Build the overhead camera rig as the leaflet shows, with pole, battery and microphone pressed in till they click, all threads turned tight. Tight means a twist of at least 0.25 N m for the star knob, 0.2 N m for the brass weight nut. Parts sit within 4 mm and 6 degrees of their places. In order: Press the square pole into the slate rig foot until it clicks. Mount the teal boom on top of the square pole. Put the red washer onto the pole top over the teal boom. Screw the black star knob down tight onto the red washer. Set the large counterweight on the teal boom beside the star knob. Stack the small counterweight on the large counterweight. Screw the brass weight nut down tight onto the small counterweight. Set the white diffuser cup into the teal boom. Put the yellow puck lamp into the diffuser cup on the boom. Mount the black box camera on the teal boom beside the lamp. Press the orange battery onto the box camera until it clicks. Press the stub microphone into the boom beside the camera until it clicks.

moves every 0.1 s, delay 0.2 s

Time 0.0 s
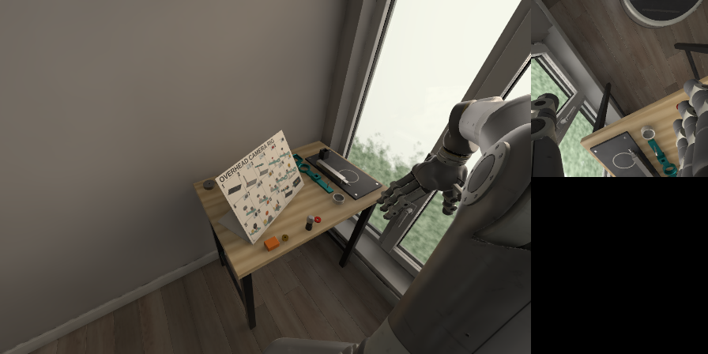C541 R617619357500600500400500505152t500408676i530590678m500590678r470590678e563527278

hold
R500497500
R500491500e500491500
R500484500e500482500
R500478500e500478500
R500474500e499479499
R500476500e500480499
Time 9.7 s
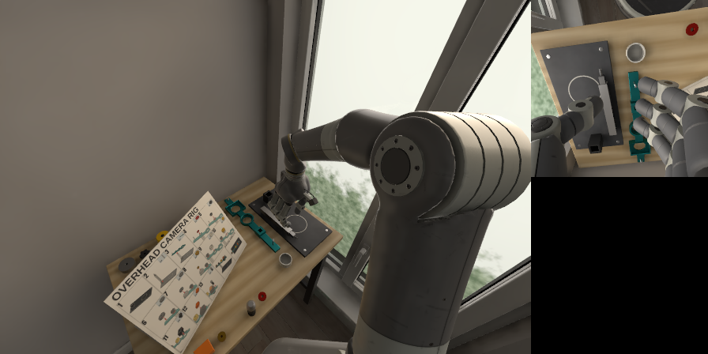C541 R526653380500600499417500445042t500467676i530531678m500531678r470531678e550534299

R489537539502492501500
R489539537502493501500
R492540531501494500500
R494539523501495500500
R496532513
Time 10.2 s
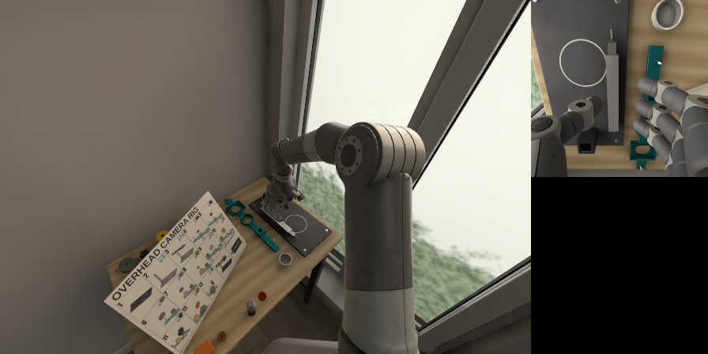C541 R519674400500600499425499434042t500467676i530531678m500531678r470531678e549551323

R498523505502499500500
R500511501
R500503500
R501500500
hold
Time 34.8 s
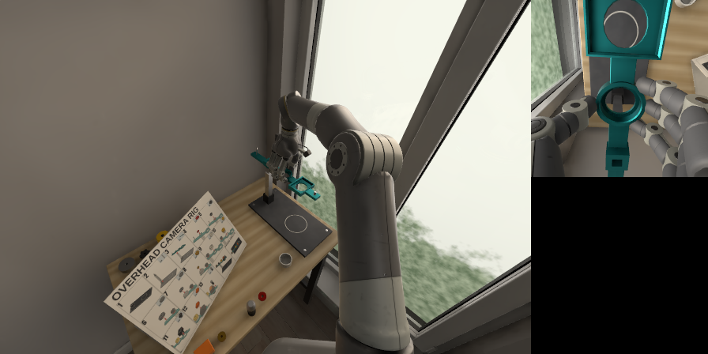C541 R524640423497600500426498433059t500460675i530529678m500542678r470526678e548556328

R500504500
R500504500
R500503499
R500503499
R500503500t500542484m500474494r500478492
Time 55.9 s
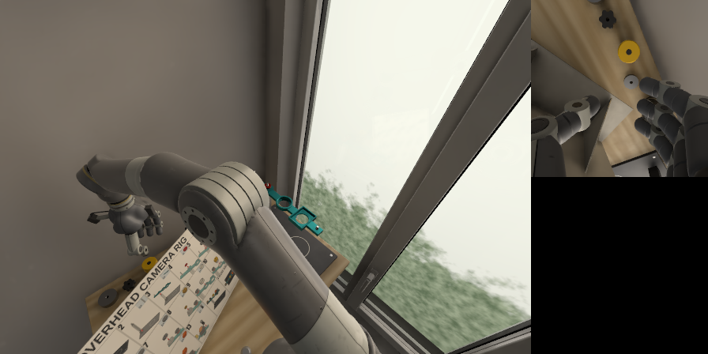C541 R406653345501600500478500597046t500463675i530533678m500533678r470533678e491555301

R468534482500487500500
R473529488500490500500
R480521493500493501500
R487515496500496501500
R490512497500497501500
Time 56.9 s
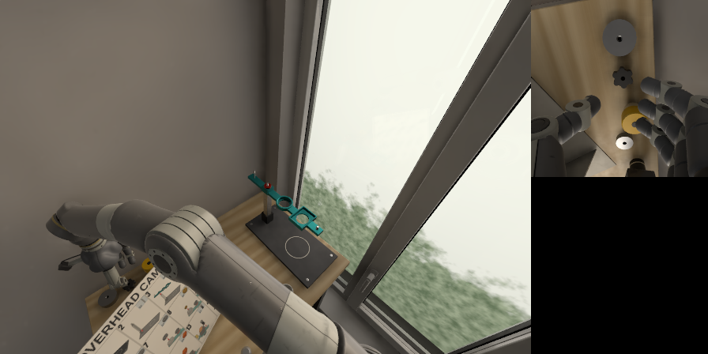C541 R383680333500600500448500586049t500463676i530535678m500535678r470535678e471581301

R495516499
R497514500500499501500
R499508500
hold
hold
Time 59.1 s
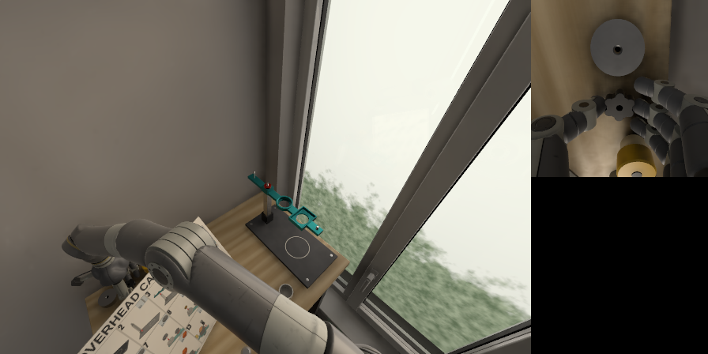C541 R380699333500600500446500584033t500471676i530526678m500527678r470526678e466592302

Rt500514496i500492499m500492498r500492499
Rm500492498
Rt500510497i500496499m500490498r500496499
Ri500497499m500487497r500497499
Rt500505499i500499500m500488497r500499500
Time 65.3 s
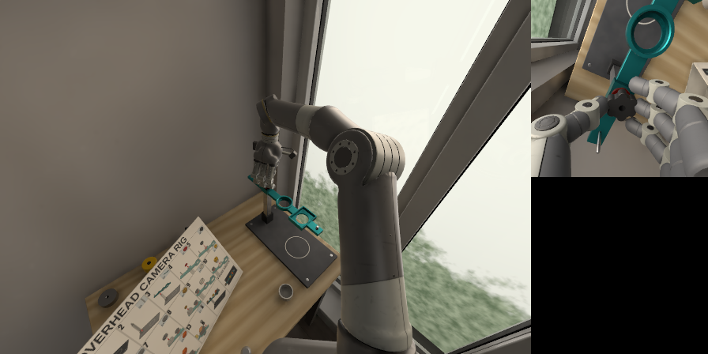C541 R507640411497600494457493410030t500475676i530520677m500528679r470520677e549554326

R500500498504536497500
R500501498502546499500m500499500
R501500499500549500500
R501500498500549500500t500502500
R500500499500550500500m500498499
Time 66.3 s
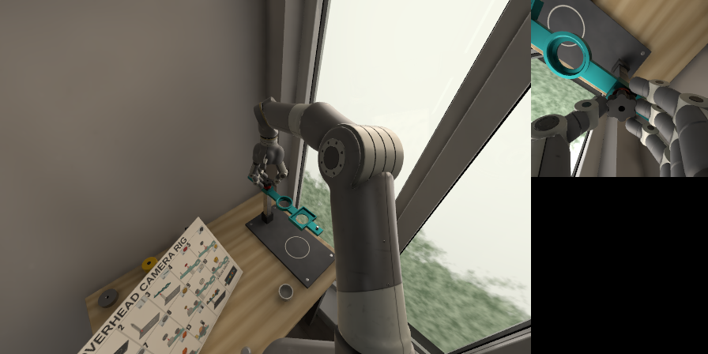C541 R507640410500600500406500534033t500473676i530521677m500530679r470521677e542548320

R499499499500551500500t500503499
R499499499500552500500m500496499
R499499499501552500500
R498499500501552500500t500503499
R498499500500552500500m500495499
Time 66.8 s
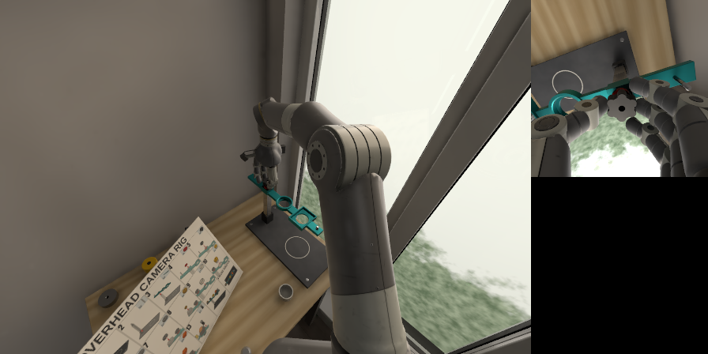C541 R506640409500600500485500599033t500474676i530521677m500530679r470521677e535547317

R499500500500552500500
R499499501500552500500t500503499
R499499501500552500500
R499500501500552500500m500494499
R500500501500552500500t500504499
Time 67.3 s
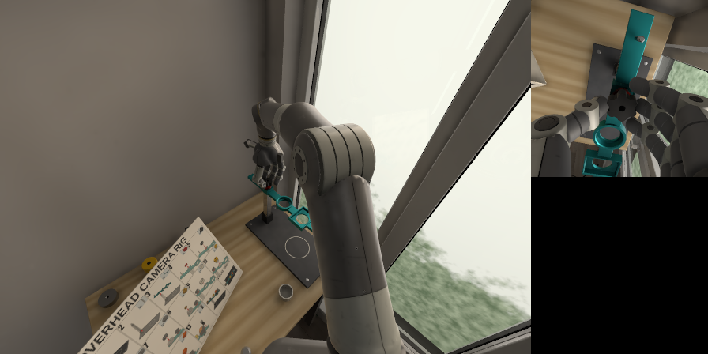C541 R506640409500600500568500573032t500474676i530521677m500530679r470521677e530547317

R500499501501552500500
R500499501501552500500m500494498
R500499501500552500500
R500500501500551500500m500493498e492503500
R501499500500551500500
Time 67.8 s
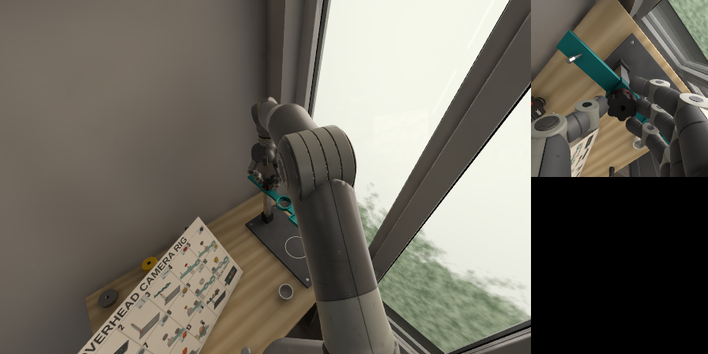C541 R506640410500600500596500472032t500474676i530521677m500529679r470521677e522548315

R501499500500553500500
R501499501500554500500m500493498
R501499500500554500500
R501499500500554500500m500493498
R501499500500547500500
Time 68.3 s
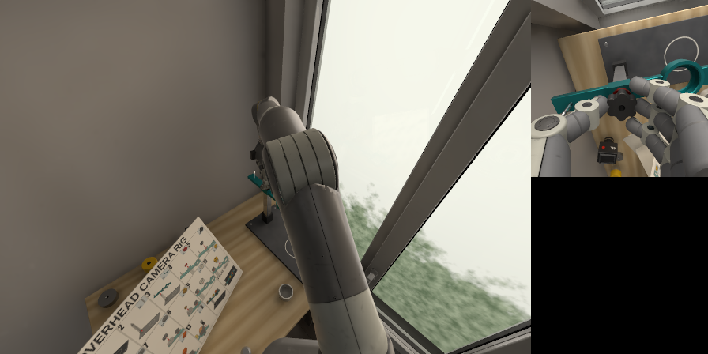C541 R506640411500600500528500404031t500474676i530521677m500529679r470521677e516550314

R501500499500532500500e482506498
R501500499500521500500m500492498e472512497
R500499500500515499500e469516497
R500499500500508499500
R500499500500502500500
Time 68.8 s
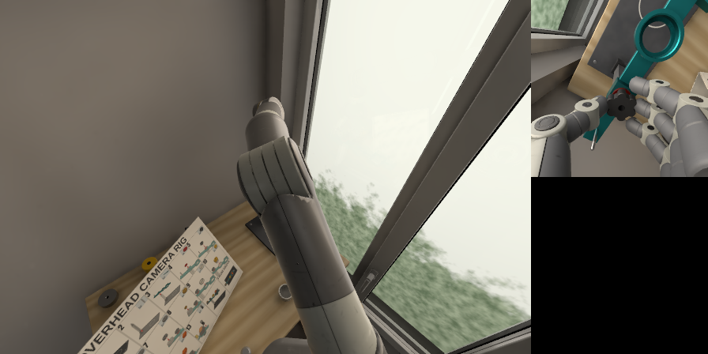C541 R507640411500600500461500408031t500474676i530521677m500529679r470521677e504555313

hold
hold
Rt500499499i500505500m500498499r500505500e495503500
Rt500490499i500513501m500505499r500513501
Rt500489499i500513501m500506498r500513501e494504499
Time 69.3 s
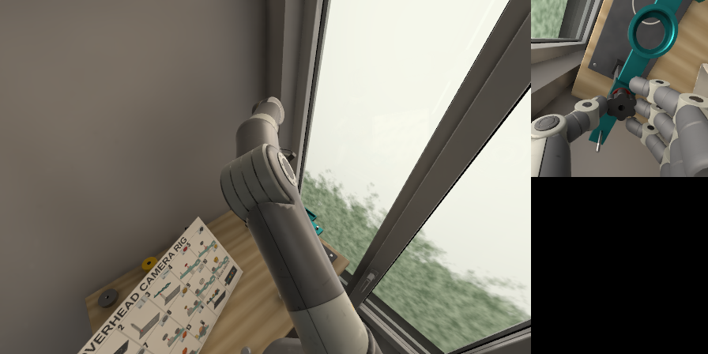C541 R507640411500600500457500410031t500474676i530521677m500529679r470521677e502556313

R500499500500498500500t500489499m500506498e493505499
R500500500500488500500t500494500i500505500m500504499r500505500e493505500
R500501500500476500500m500502500
R500501500500462500500t500500501m500501501
R500500500500451500500m500500501
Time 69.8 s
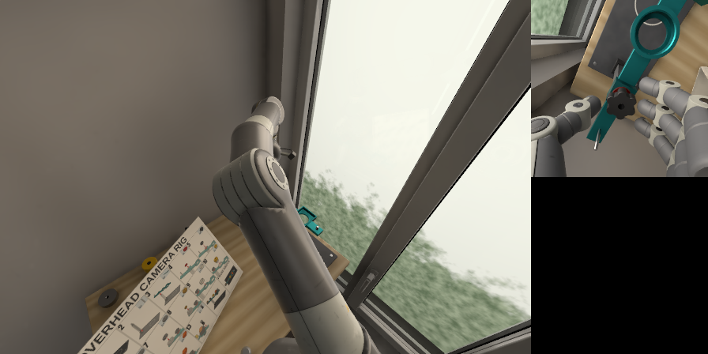C541 R506640411500600500470500405049t500463675i530534678m500535677r470534678e500558313

R499499500500446500500
R498499499500446500500
R499499499500446500500
R500500499500446500500
R500500499500446500500
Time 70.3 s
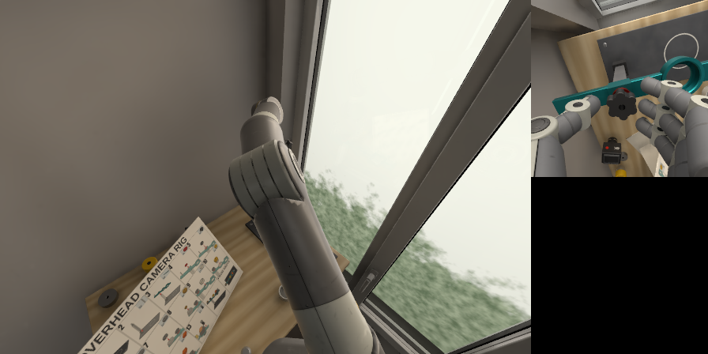C541 R506640410500600500560500420049t500463676i530535678m500535678r470535678e509553313

R499500498500446500500
R499499498500446500500
R500500498500446500500
R501500499500447500500
R501500499499448500500
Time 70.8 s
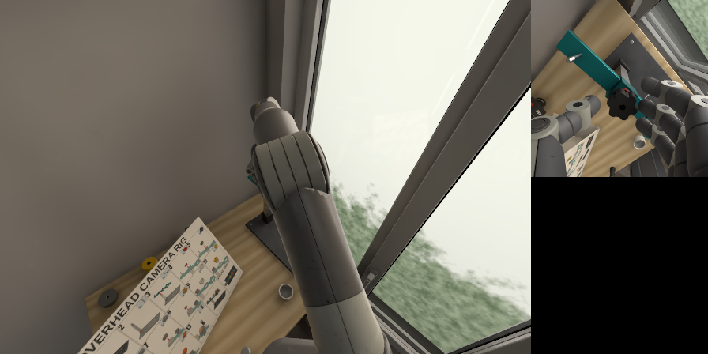C541 R505640410501600500600499501049t500463676i530535678m500535678r470535678e516550314

R501500499499448500500
R501499499500448500500
R502499499500448501500
R502500499500449500500e509499502
R502501500500449500500
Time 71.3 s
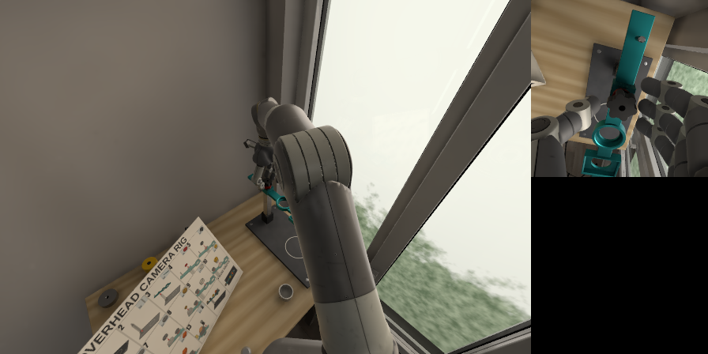C541 R506640409500600500543499590049t500463676i530535678m500535678r470535678e525547315

R500500500500448500500
R502499501500448500500
R502499501500448500500
R501500501500449500500
R501500501500449500500
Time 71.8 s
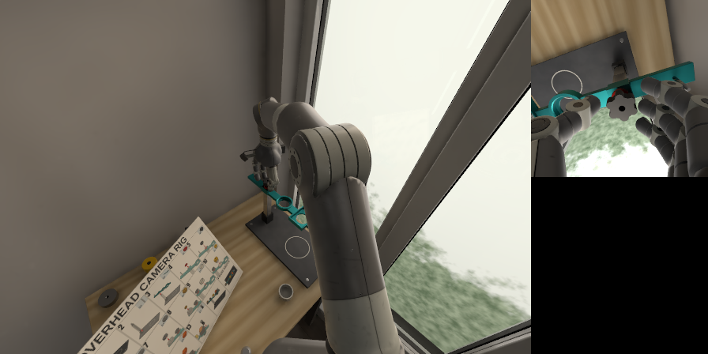C541 R507639409500600500447500585049t500463676i530535678m500535678r470535678e531547316

R501500501500448500500
R500500501500448500500
R500500501500448500500
R500500501500448499500
R500500501500449499500
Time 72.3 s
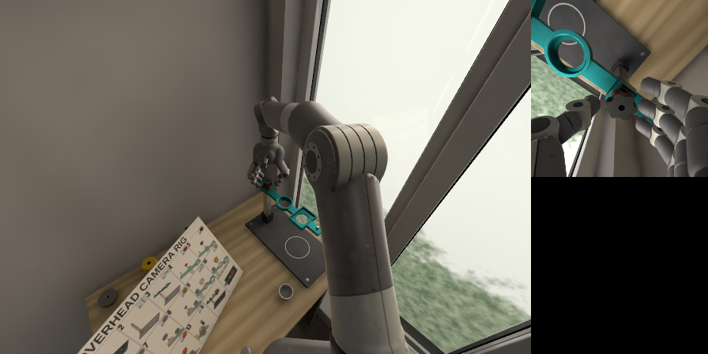C541 R507639410500600500401500512049t500463676i530535678m500535678r470535678e535547318

R499500501500449500500
R499500501500451500500
R500500501500460500500
R500500500500471500500
R500500500500485500500
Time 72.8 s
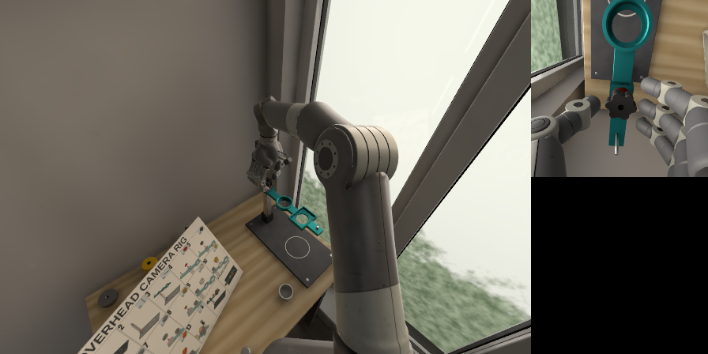C541 R506639410500600500440500420049t500463676i530535678m500535678r470535678e541549320

hold
hold
Rt500505500i500496500m500495500r500496500
Rt500511500i500489500m500488500r500489500
Rt500510497i500495499m500495499r500495499
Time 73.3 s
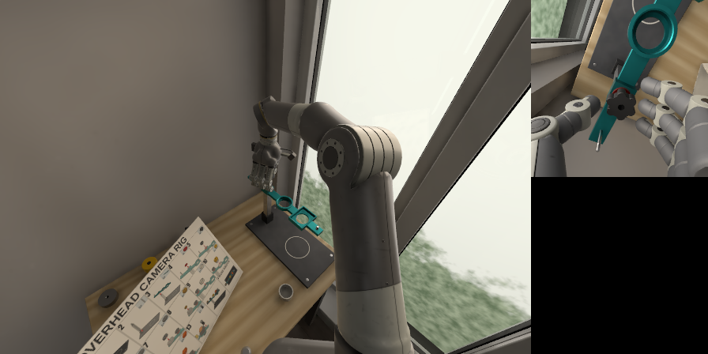C541 R507639411500600500457500410049t500463676i530535678m500535678r470535678e542549321

R500500500500502500500t500503500i500499500m500498500r500499500
R501500500500512500500t500504500i500496500r500496500
R501500500500524500500i500497501r500497501
R500500499500537500500
R500500499500547500500t500506498i500498499m500496499r500498499
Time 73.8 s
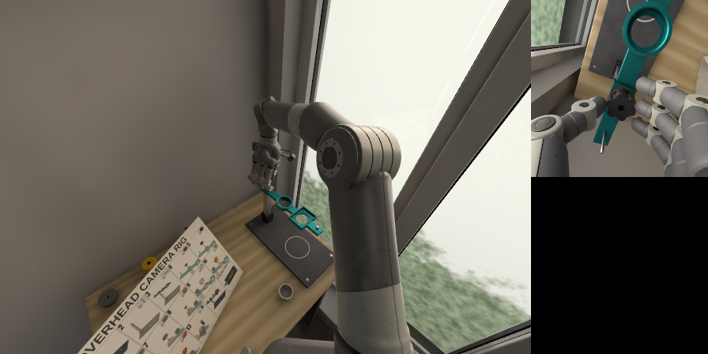C541 R507639410500600500441500419035t500472676i530526678m500530678r470527678e541549320

R500500499500551500500t500521492i500490497m500487497r500490497
R500500499500552500500t500534484i500483494m500479494r500483494
R499500499500552500500t500533484m500479493
R498499498500552500500t500528487i500489497m500476493r500489497
R496499498500552500500t500521491i500498500m500479494r500498500
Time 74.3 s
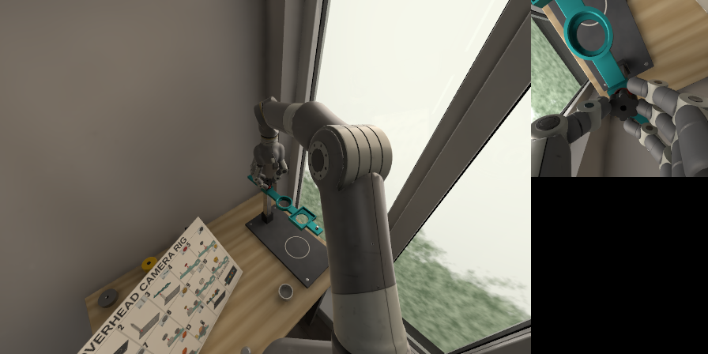C541 R508640410500600500400500502028t500480674i530512673m500531678r470512673e536548318

R496499499500552500500t500516494i500502502m500481496r500502502
R496499500500551500500t500511497i500506503m500485497r500506503
R496499501500551500500t500506499i500509503m500488498r500508503
R496500501500552500500t500501500i500510503m500491498r500510503
R497500501500552500500t500501500i500508502m500492498r500508502
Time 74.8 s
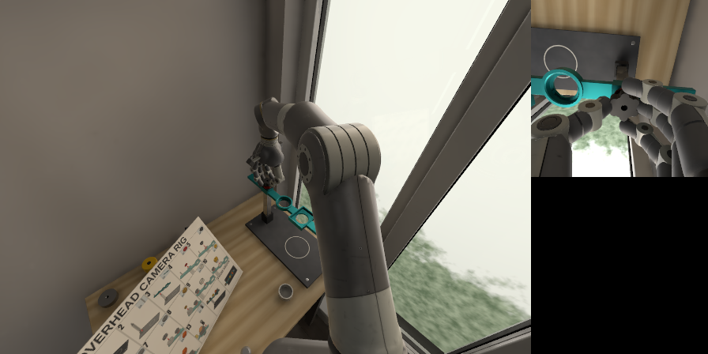C541 R507640409500600500447500585029t500478675i530514675m500531679r470514675e531547316

R498500501500552500500t500500499m500493499
R498501501500552500500t500501500i500503501m500494499r500503501
R498501501500552500500t500501500i500502501r500502501
R498500501500552500500t500502499i500501500m500493498r500501500
R498501501500551500500t500504499m500494498
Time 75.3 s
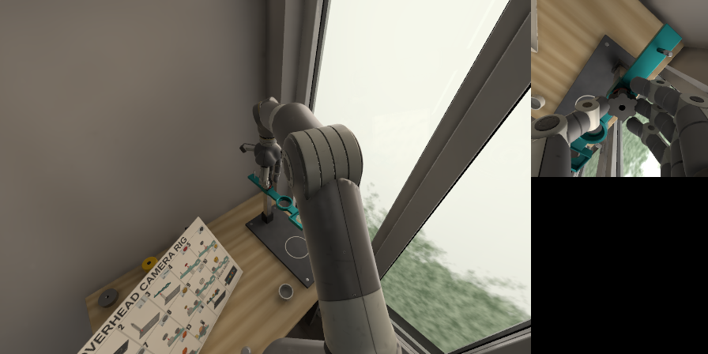C541 R506640409500600500533500594031t500475676i530522677m500529679r470522677e526547315

R499501501500551500500t500503499
R499500501500552500500t500505499i500499500m500493498r500499500
R500500501500553500500t500507498i500497500m500491498r500498500
R500500501500554500500t500509497i500497499m500490497r500497499
R500500501500555499500t500508497
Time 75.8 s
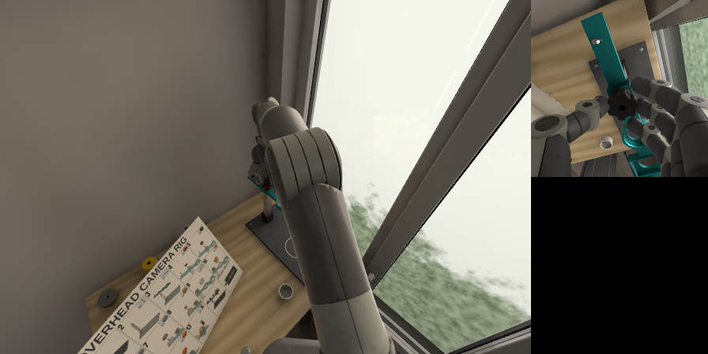C541 R505640410500600500599500513031t500476676i530522677m500529679r470522677e518549314

R501500501500555499500t500506499m500492499r500499500
R501500501500554500500t500504499i500501500m500493498r500501500
R501500500500554500500t500503500i500502501
R501501500500555500500t500503499m500493498
R501501500500555500500t500502500i500502501m500494499r500502501
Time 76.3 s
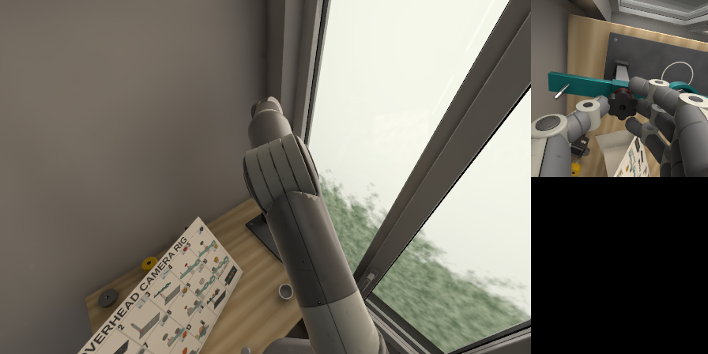C541 R506640411500600500561500421030t500475676i530520677m500529679r470520677e510552313

R501500500500554500500
R501500499500551500500t500502500m500495499
R501501499500541500500t500502499i500501500r500501500e481512499
R501501500500529500500e480515500
R500501500500515500500t500502499i500501500r500501500
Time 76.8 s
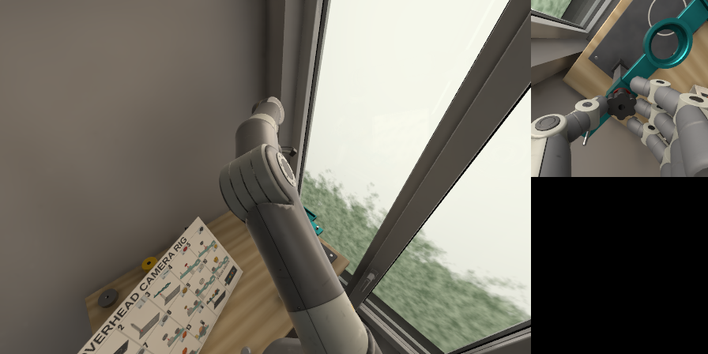C541 R506640411500600500476500403031t500474676i530522678m500529679r470522678e503556313

Rm500496499
Rt500504499m500494499r500499500
Rt500507498i500498499m500493498r500498499
R500500500t500505499i500498500m500495499r500498500
Rt500501500i500499500m500499500r500501500e496503501
Rt500498500i500502500m500501500r500502500
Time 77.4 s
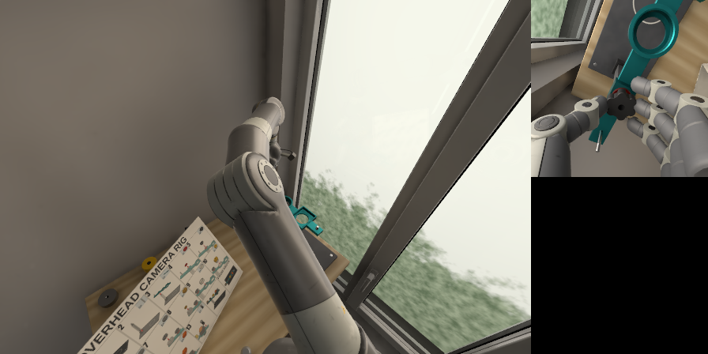C541 R507640411500600500458500409031t500474676i530522677m500528679r470522677e498560313

Rt500497500i500504500m500502500r500504500e495505501
R500500500500498500500t500496500i500505500m500504500r500505500
R499500500500487500500t500494500i500506501m500505500r500506501
R500500500500475500500t500491500i500510501m500507500r500510501
R500500500500461500500m500503499
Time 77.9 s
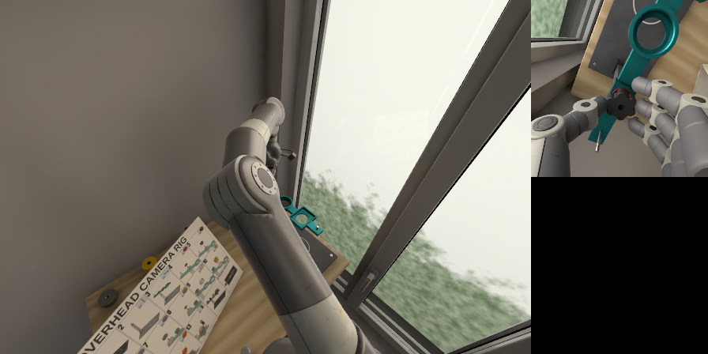C541 R506640411500600500461500408037t500471676i530525677m500531679r470526677e496561313

R500500500500450500500r500506500
R499499500500446500500i500503500
R499499499500446500500
R499499499500446500500
R499500499500446500500
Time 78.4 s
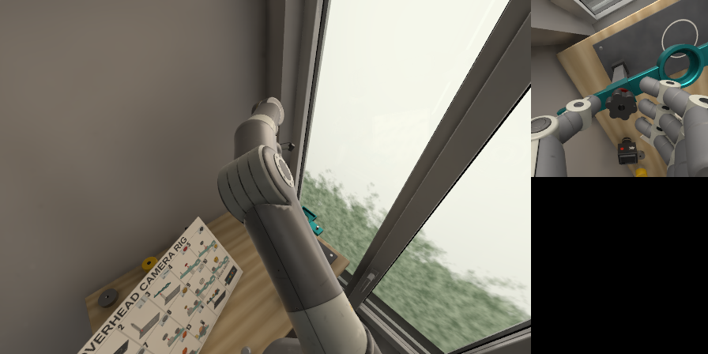C541 R506640411500600500544500410049t500463676i530534678m500535678r470535678e505555313

R499500499500446500500
R500500499500445500500
R500500498500446500500
R500499498500446500500
R501500498500446500500
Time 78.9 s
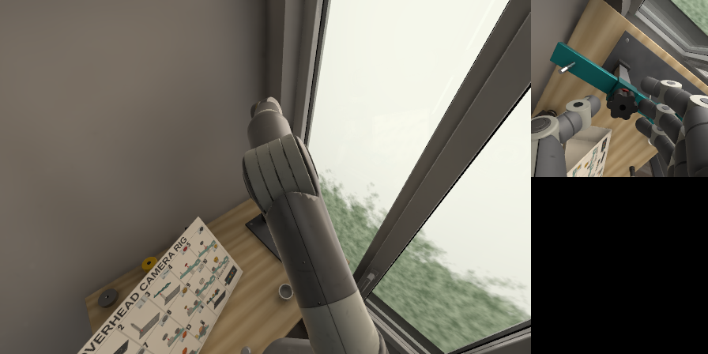C541 R506640410500600500599500483049t500463676i530535678m500535678r470535678e512551313

R501500499500446500500
R501500499500447500500e511497502
R501499499500448500500
R501499499500449500500
R502500500499449500500
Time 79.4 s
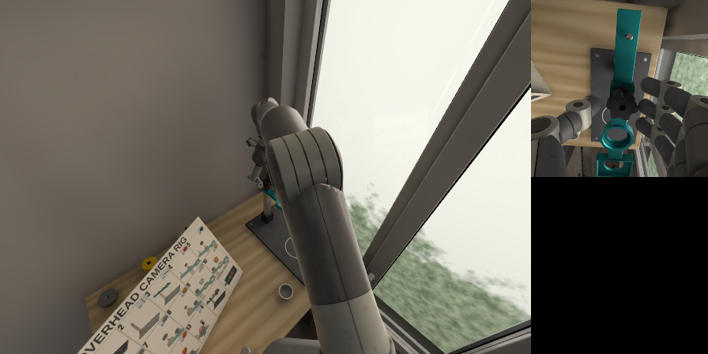C541 R506640409500600501557499582049t500463676i530535678m500535678r470535678e521548314

R502501500499448500500
R501500501500448500500
R501499500500448500500
R502500500500449500500
R502500501500449500500
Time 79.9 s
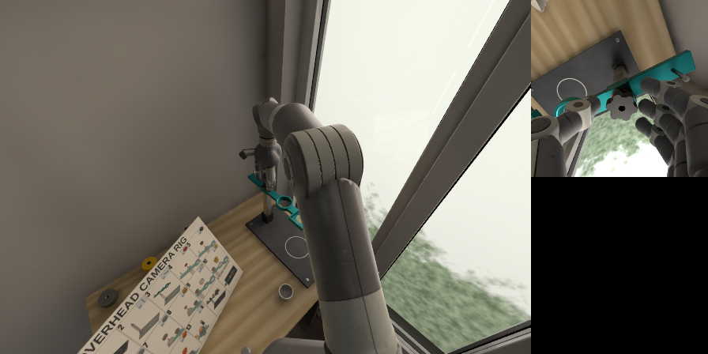C541 R506640409500600500461500592049t500463676i530535678m500535678r470535678e528547316

R501500501500448500500
R500500501500448500500
R500500502500449500500
R501500502500449500500
R500500501500448500500
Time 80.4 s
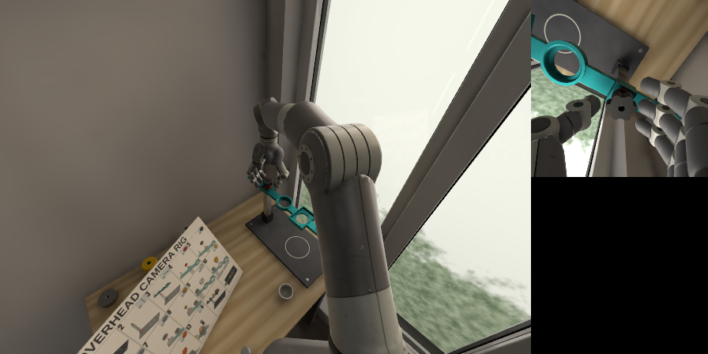C541 R507640410500600500402500518049t500463676i530535678m500535678r470535678e534547318

R499500501500448500500
R499500501500448500500e505502504
R500500501500453500500
R499500500500462500500e509502504
R500500500500474499500
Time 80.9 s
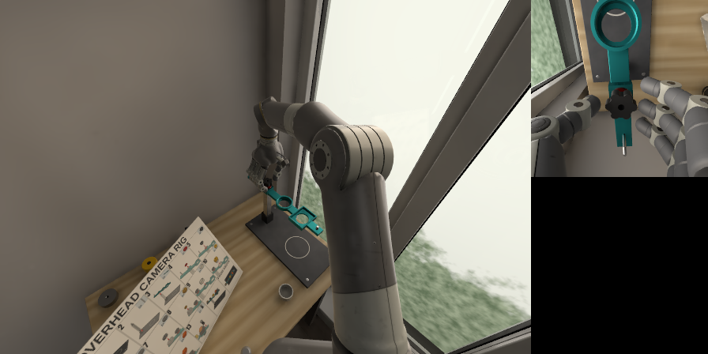C541 R507640410500600500425500434049t500463676i530535678m500535678r470535678e538548319

R500500500500488500500
hold
hold
hold
R501500501t500508500i500493500m500493500r500493500
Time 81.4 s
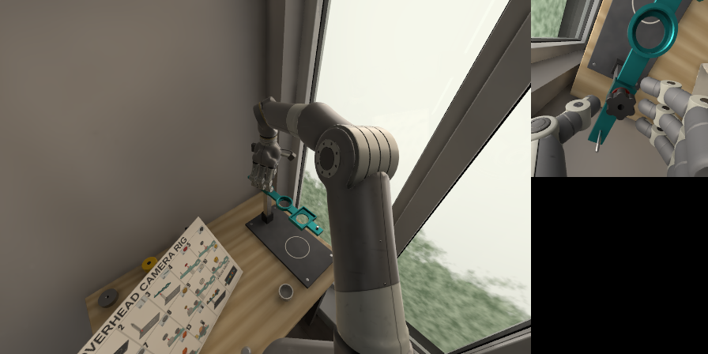C541 R506640410500600500457500410049t500463676i530535678m500535678r470535678e541549321

Rt500502500i500499500m500499500r500499500
Rt500512497i500494499m500494499r500494499
R501500500500502499500t500504500i500496500m500497500r500497500
R501500500500512499500t500505500i500495500m500495500r500495500
R500500500500524500500t500503501i500495500m500501500r500496500
R500499500500537501500i500495500m500501500r500495500
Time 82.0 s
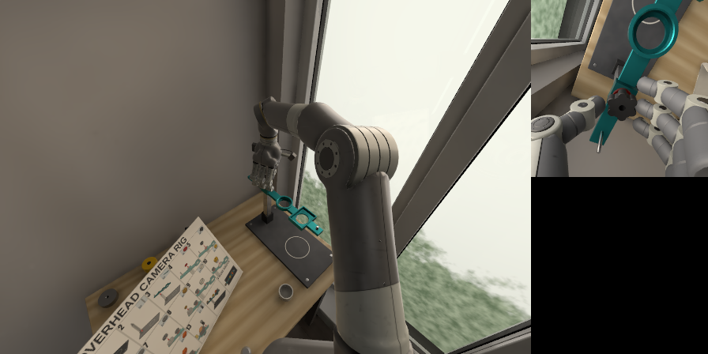C541 R507640411501600500454500411036t500471675i530529678m500530678r470529678e540549321

R501500499500547500500t500509497i500495499m500494499r500496499
R501500499500551500500t500524490i500489496m500484496r500489496
R500500498500552500500t500535482i500483493m500476493r500483494
R500499498500552500500t500530485i500487495m500478493r500487495
R498499498500552500500t500527488i500492498m500475493r500492498
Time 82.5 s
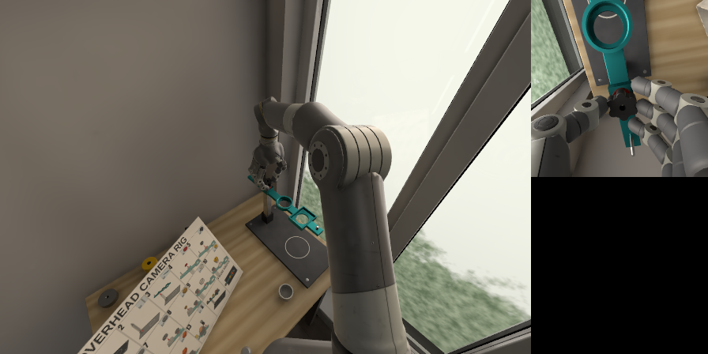C541 R507640410500600500404500472032t500476675i530519676m500532678r470520676e536548319

R496499499500551500500t500518493i500500501m500480495r500500501
R496498500500551500500t500513495i500503502m500483496r500504502
R496499500500552500500t500508498i500507503m500486497r500507503
R496499501500552499500t500504499i500508503m500488498r500508503
R497499501500551499500t500501500i500508503m500491499r500508503
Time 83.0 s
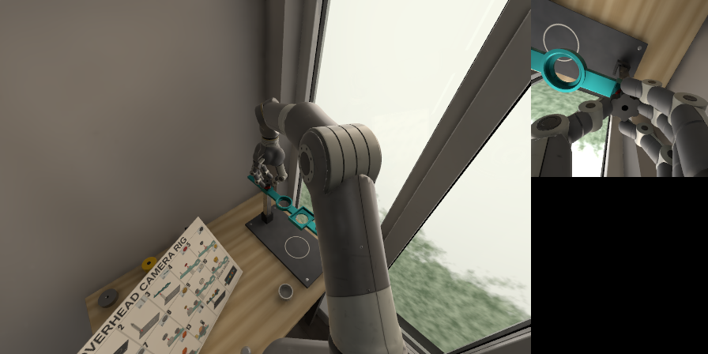C541 R507640409499600500424500565029t500479674i530511674m500532678r470512674e531547317

R498500502500552500500t500501500i500506502m500492499r500506502
R498500501501552500500t500500501i500505501m500494498r500505501
R498501501501552500500
R499501501500552500500t500501500
R499501501500552500500t500503499m500495499
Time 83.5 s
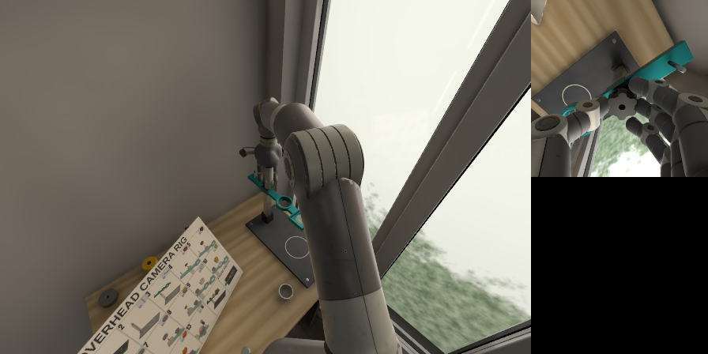C541 R506640409500600500514500599031t500475676i530521677m500529679r470522677e524547315

R499500501500552500500t500505498i500499500m500494499r500499500
R499500501500551500500t500507498i500498500
R499500502500552500500t500509497i500497499m500492498r500497499
R500500501500553500500
R500500502500554500500r500498500
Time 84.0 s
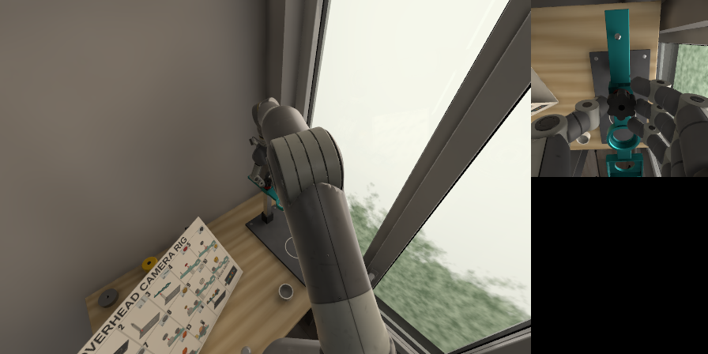C541 R506640410500600500591500542031t500475676i530521677m500529678r470522677e518549314

R501500502500554500500t500506498m500493498e482507498
R501500501500554500500i500500501r500501501
R501500501500554499500t500505499i500501501m500494499
R502500501500555500500t500504499
R502500501500555500500t500503499i500501500r500502500
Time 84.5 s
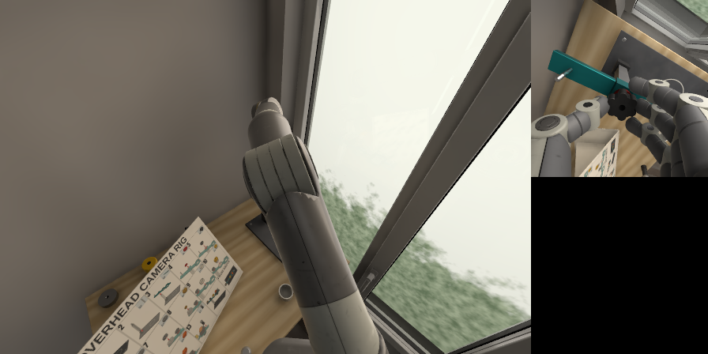C541 R506640410500600500588500453030t500475676i530520677m500529678r470520677e511552314

R502500500500554500500t500502499i500502500m500495499
R502501500500554500500
R502501500500552500500t500502499r500501500
R501500500500542499500t500504499i500499500m500494499
R501500500500529499500t500507498i500498500m500493498r500498500e486511500
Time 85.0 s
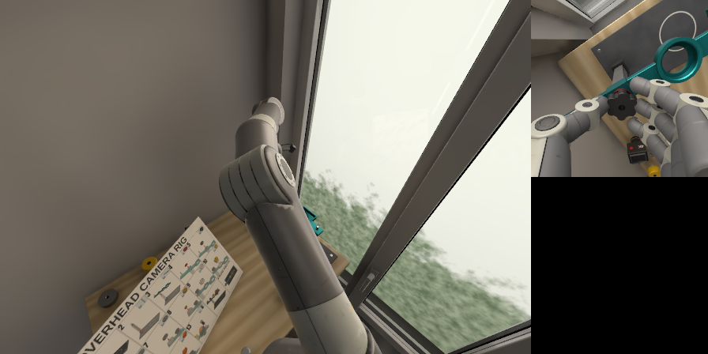C541 R507640411500600500493500400031t500474676i530522677m500529678r470523677e500558313

R501500500500515500500t500510497i500496499m500491498r500497499
Rt500508498i500498500m500492498
Rt500503499i500501500m500494499r500501500
R500500500t500501500i500503501m500495499
Ri500502500m500496499
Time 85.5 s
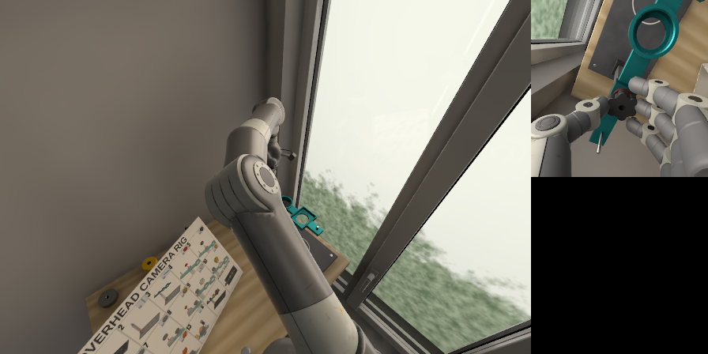C541 R507640411500600500457500410030t500476676i530519677m500529678r470521677e496561313

Rt500501500i500499500m500499500r500499500e496503500
Rt500500499i500499500m500501500r500499500
Rt500498500i500501500m500502500r500501500e494505500
R500500500500497500500t500497500i500503500m500503500r500504500
R499500500500487500500t500495500i500506500m500504500r500505500
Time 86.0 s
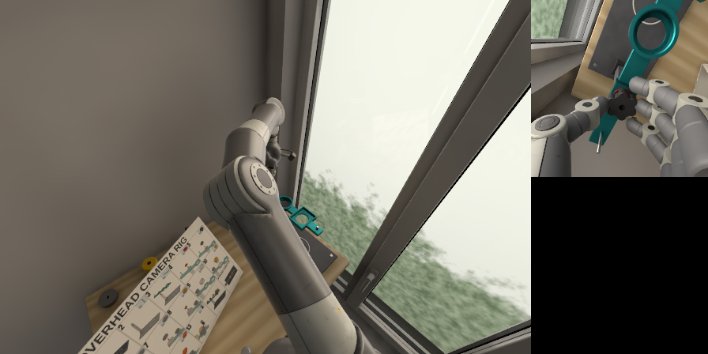C541 R507640411500600500457500410033t500474676i530521677m500531679r470521677e495563313

R500500500500474500500t500489500i500512501m500508500r500511501
R500500500500460500500i500511501m500504500r500510501
R499500500500451500500m500501500
R498499499500447500500i500504500m500498499r500504500
R499499499500446500500r500502500
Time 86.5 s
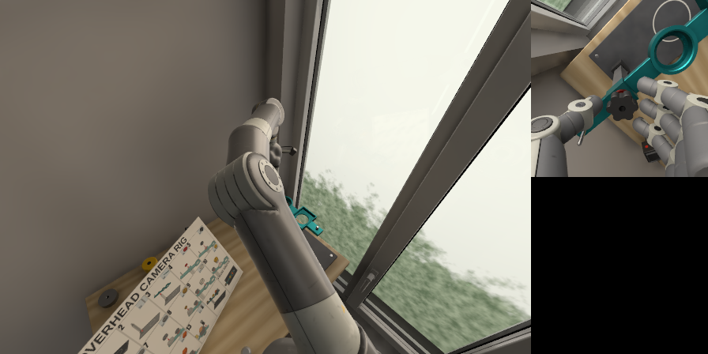C541 R506641411501600500514500401050t500464676i530533678m500537679r470533678e500559313

R499499499500445500500
R499500499500446500500i500501500
R500500499500446500500
R500500499500446500500e514493500
R500499498500446501500
